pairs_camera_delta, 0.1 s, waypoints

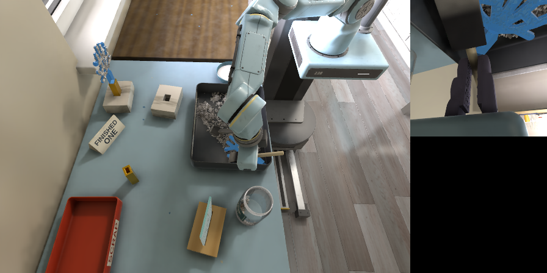R 132 46 613, 30 54 79, 19 -84 50, 9. Base. Camera 614, 1 -51 -86

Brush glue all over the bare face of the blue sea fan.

position x=+6 y=+0 z=+0 rotation rx=+0.0 ry=-0.1 rz=-1.4 grip=-9
